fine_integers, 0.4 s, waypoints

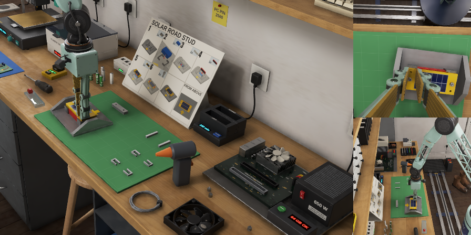R 536 -294 71, 0 -1 -100, 11 99 -1, 18. Base. Camera -215 -1616 977, 57 63 -52, 76 -65 5
53593,-29372,7056,1653,31346,-183,1768,0,0,0

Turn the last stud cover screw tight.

53359,-29968,6857,1600,31447,0,1526,0,17,9
